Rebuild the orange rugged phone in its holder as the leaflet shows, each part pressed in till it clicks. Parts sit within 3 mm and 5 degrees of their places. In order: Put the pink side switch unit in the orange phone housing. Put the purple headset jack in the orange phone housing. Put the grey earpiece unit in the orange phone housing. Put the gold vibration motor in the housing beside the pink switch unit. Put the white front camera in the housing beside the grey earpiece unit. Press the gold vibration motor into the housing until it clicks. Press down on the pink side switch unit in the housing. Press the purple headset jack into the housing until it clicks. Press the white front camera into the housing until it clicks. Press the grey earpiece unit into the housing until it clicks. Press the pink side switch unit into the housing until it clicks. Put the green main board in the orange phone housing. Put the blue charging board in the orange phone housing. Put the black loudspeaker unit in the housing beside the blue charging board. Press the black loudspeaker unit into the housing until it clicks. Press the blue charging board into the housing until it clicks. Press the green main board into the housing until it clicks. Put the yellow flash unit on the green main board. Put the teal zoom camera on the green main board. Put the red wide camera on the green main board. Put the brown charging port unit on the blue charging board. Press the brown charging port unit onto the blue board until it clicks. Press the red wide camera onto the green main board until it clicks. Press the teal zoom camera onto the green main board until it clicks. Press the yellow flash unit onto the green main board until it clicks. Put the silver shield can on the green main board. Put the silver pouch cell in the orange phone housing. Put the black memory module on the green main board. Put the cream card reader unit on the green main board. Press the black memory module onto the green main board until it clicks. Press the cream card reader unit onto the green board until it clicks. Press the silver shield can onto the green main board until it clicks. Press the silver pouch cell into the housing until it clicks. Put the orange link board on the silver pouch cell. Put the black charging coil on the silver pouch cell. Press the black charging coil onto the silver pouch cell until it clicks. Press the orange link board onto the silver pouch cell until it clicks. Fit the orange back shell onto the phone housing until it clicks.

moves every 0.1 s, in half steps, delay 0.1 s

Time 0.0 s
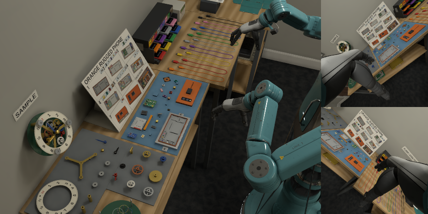C547 R599743565500600500406500535096t515488623i521606624m504606625e680732580 L568753464500600500593500464096t515512623i521394624m504394625e575722385

hold
B503502500
B511506500
B522512500
B532517500
B541522500
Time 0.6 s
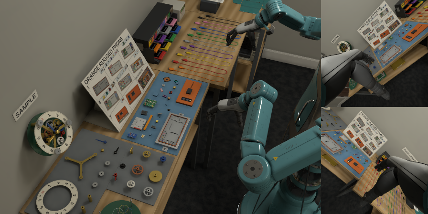C547 R592743564500600500406500535096t515488623i521606624m504606625e674732579 L561753463500600500593500465096t515512623i521394624m504394625e569722384

B547526499
B552528499
B554529500
B555530500
B553529499
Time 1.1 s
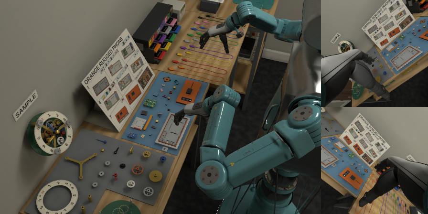C547 R560743560500600500407500536096t515488623i521606624m504606625e645732575 L529753459500600500593500464096t515512623i521394624m504394625e539722380

B549526499
B543523500
B535519500
B525514500
B515509500
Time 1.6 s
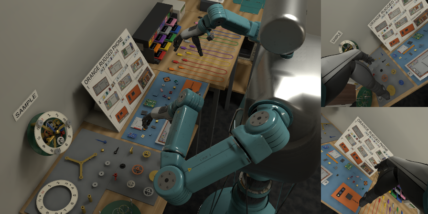C547 R532743557500600500407500536096t515488623i521606624m504606625e616732571 L501753455500600500593500464096t515512623i521394624m504394625e510722377

hold
hold
hold
hold
hold
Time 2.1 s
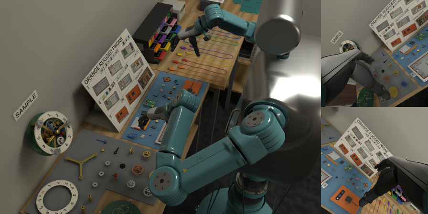C547 R531743556500600500407500536096t515488623i521606624m504606625e612732571 L499753455500600500593500464096t515512623i521394624m504394625e506722376

hold
hold
R500502500 L500502500
R500510500e501508502 L500510500e508530503
R500526500e500522504 L500526500e515562509
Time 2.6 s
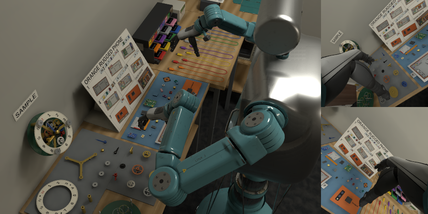C547 R530744556500600500407500536096t515488623i521606624m504606625e612732571 L499754455500600500593500464096t515512623i521394624m504394625e506722376

R500542500e500534506 L500542500e517582510
R498552501e502540506 L498552501e519588509
R498556501e504542505 L498556501e521586509
R500548500e502540506 L500548500e515576509
R500542500e499538507 L500542500500500500500e509568511
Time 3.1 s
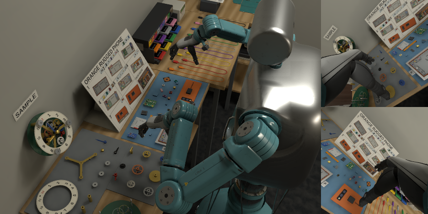C547 R530757556500600500407500536096t515488623i521606624m504606625e613743572 L499767455500600500593500464096t515512623i521394624m504394625e511746378

R500540500e499538507 L500540500e510568513
R500540500e499538507 L500542500e512572514
R502538499e497536510 L500538500e514572518
R502526499e494530511 L502526499e512568523
Re495512509 Le513546521
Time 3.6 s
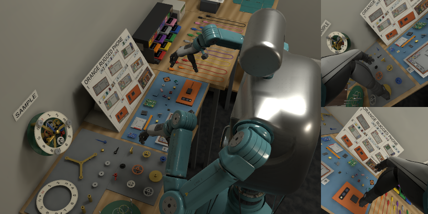C547 R530767556500600500407500536096t515488623i521606624m504606625e612753574 L499777455500600500593500464096t515512623i521394624m504394625e514765383

hold
hold
hold
hold
hold
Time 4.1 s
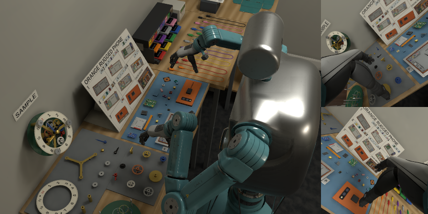C547 R530767556500600500407500536096t515488623i521606624m504606625e612752575 L499777455500600500593500464096t515512623i521394624m504394625e516767384

Ri499500500m500493500
Ri497500500m500467494
Ri495500500m501445473
Ri495500500m502451457
Rm502474462
Rm501492479
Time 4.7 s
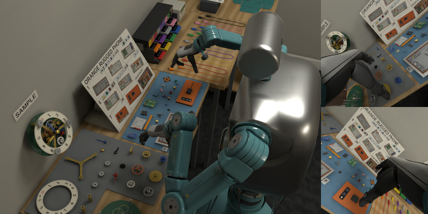C547 R530767556500600500407500536073t515488623i516605624m505547590e612753575 L499777455500600500593500464096t515512623i521394624m504394625e516767384

Rm500497492
Rm500500495
hold
hold
Rm500500499
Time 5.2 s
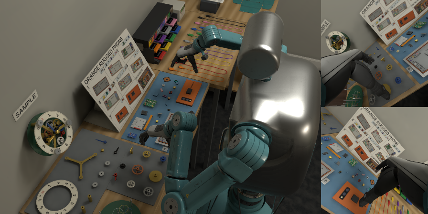C547 R530767556500600500407500536072t515488623i515605624m506544574e612753575 L499777455500600500593500464096t515512623i521394624m504394625e516767384

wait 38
R493510503500494500500t500503501i500491502 L494500492500504500500
R486520508500486500500t500509502i500486502 L488500481500510500500
R477534512500478500500t500511501i500484497 L480500467500518500500
R467546516500474500500t500512500i500489492 L473500455500524500500
R458560519500472500500t500509497i500490485 L465500441500530500500
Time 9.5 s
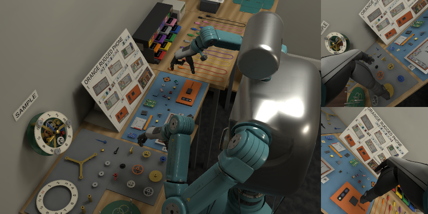C547 R526773558501600500403501524053t515498625i515588623m506544574e613753574 L496777449500600500589500455096t515512623i521394624m504394625e517764372

R453568522501470502500t500509492i501490486 L460500434500534500500
R449572523501470502500t500512484i501490491 L458500431500536500500
R450572525500472500500t500510485i501490497 L458500429500538500500
R450572525500472500500t500511490i501490499 L458500429500538500500
R452572524501470502500t501510496i501489500 L459500432502536499500
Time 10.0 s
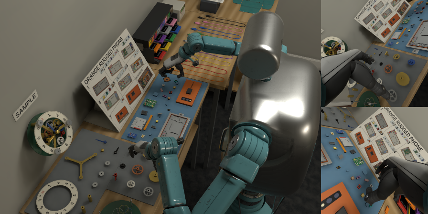C547 R513791564501600500400501497027t516516609i517571608m506544574e606758571 L485777431500600499570499429096t515512623i521394624m504394625e524746345

R456562520501470502500t502510499i501495500 L463500442502530499500
R464550517501472502500t502509500i501495500 L469500452500524500500
R475536512501476502500t501507500 L477500466500518500500
R484526509500480500500t500504500i500499500 L486500476500514500500
R490516506500488500500t500502498i501493497m500500499 L491498484500508500500
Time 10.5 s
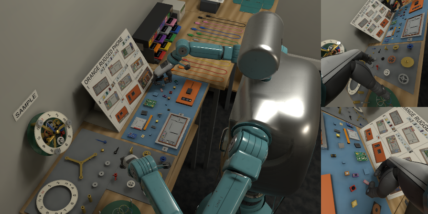C547 R504805569500600500404500472008t518530607i518562608m506544574e596760569 L476777418500600500551500414096t515512623i521394624m504394625e527734337

R493508503500494500500t500498500i500499500m501500500 L494500492500504500500
Rt500501500i500499500m500500501
Rt501509497i501493497m500500498
Rt500501500i500502500m499500500
Rt500499500i499504501m500500501
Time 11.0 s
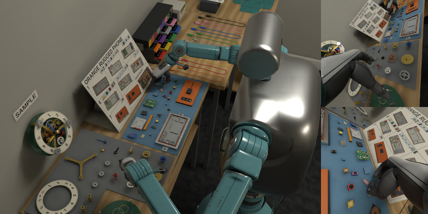C547 R503807569500600500405500468000t518535605i519556606m506544573e595760568 L475777417500600500549500413096t515512623i521394624m504394625e527734337

hold
Rt500499501
hold
hold
R504516498
R508530499502502499500
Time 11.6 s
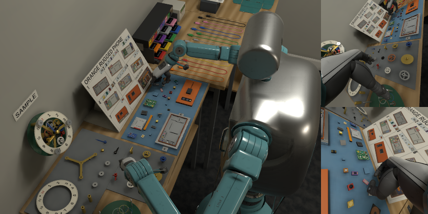C547 R503807569500600500405500468006t518532607i518562607m506544575e595760568 L475777417500600500549500413096t515512623i521394624m504394625e527734337

R506536498
R502534499
R500528500
R500522500
R500514500
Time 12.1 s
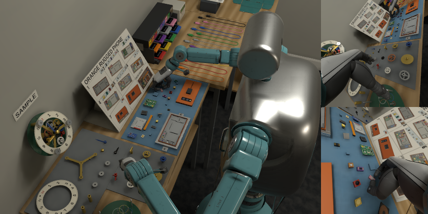C547 R504816569501600500405501469006t518532607i518562607m506544575e595763566 L475777417500600500549500413096t515512623i521394624m504394625e527734337

R500510500
R500508500500500500500i500500501 L500500500
hold
hold
R504500498
R506494500t499501500
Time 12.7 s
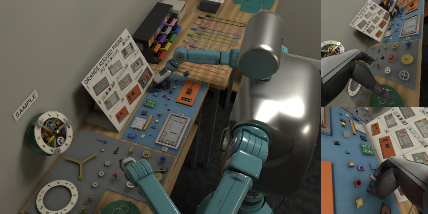C547 R503816569500600500405500469005t518532606i518561607m506544575e595763566 L476777417500600500549500413096t515512623i521394624m504394625e527734337

R504494500
hold
hold
Rt501500500
Rt500502500i500497500
Rt500505500i500495500
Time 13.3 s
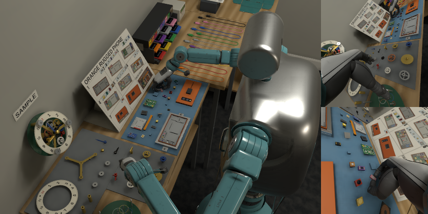C547 R504816569500600500405500469005t517533606i518562608m506544575e596762566 L476777417500600500549500413096t515512623i521394624m504394625e527734337

Rt500504500i500495500
Ri501494500
Rt500498500i500499499
Rt501499499i501498498m500500499
Rt501502498i501497498m500500497
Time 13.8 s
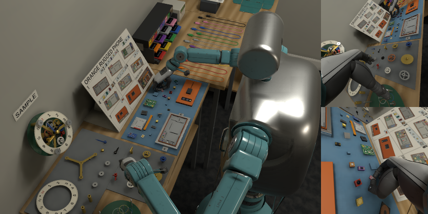C547 R504815569500600500405500469000t517535607i519556608m506544575e596762566 L476777417500600500549500413096t515512623i521394624m504394625e527734337

Rt500502498
Rt500503499i500496499m500500497
Rm500500497
Rm500500497
R500500500i501496498m500500497
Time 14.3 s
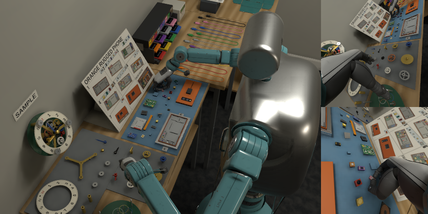C547 R504815569500600500405500469000t517535606i519555608m506544570e596762566 L476777417500600500549500413096t515512623i521394624m504394625e527734337

R500494500m500500497
R499486498
R498478486501506502500t500504498m500500497
R500474470500514500500
R503470449500520500500
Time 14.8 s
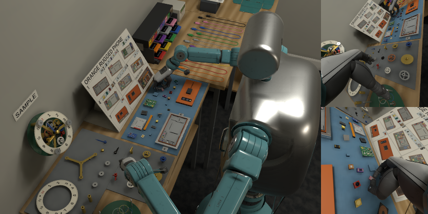C547 R504813568500600501404500471000t517534606i519555608m506544566e597762567 L476777417500600500549500413096t515512623i521394624m504394625e527734337

R504470431500524500500
R504480410500526500500
R504492394500526500500
R505498390498526501500
R505500390498526501500
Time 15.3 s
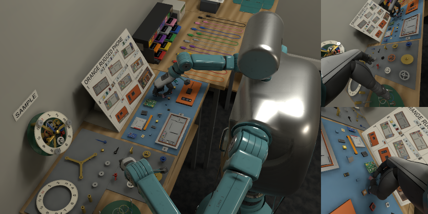C547 R505807545500600501400500494000t517534606i519555608m506544565e599770558 L476777417500600500549500413096t515512623i521394624m504394625e527734337

R505502390499526498500
R503500391500528500500
R503500393500528500500
R504500394500526500500
R503500408500526500500
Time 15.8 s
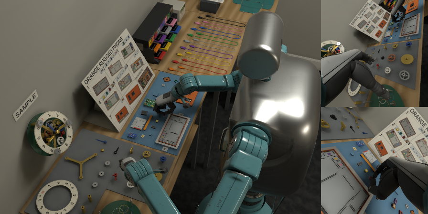C547 R506807515500600500402500520000t517534606i519555608m506544565e593781537 L476777417500600500549500413096t515512623i521394624m504394625e527734337

R503500423500526500500e477514434
R501502445500522500500e476504462
R500504463502518499500e481500475
R502506478500512500500
R501506487500506500500
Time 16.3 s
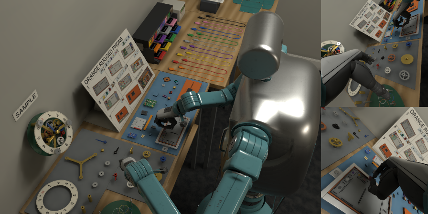C547 R506807499500600501408500539000t517534606i519555608m506544565e588783526 L476777417500600500549500413096t515512623i521394624m504394625e527734337

R501504493
hold
hold
hold
hold
R499510498
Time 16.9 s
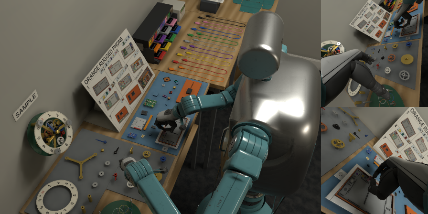C547 R507808497500600500409500541000t517534606i519555608m506544565e588783525 L476777417500600500549500413096t515512623i521394624m504394625e527734337

R498518494
R500518494
R499512498498498501500
R500508500
R500506500
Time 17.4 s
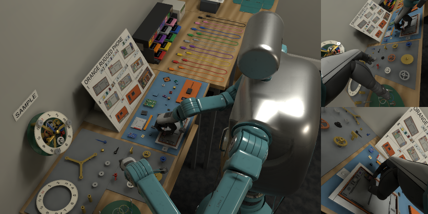C547 R506812497500600500408500540000t517534606i519555608m506544565e589784525 L476777417500600500549500413096t515512623i521394624m504394625e527734337

hold
R500502500
hold
hold
Rt501502499i500498499
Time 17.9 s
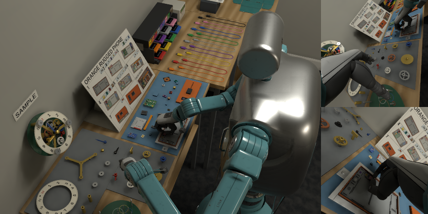C547 R506812497500600500408500540000t517534606i519555608m506544565e589784525 L476777417500600500549500413096t515512623i521394624m504394625e527734337

Rt500501500i500499500
Rt500499500i500501500
Rt500498500i500502500
Rt500497500i500503500
Rt500497500i500504501
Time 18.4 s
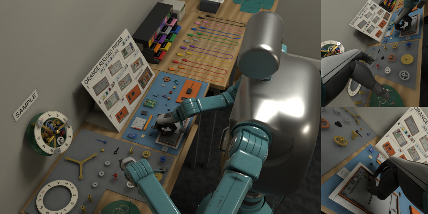C547 R506812497500600500408500540003t517532607i519556607m506544565e589784525 L476777417500600500549500413096t515512623i521394624m504394625e527734337

Rt500499500i500505501
Ri499504501
Ri499503501
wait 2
R500494500t500499500i500503501
R501486502
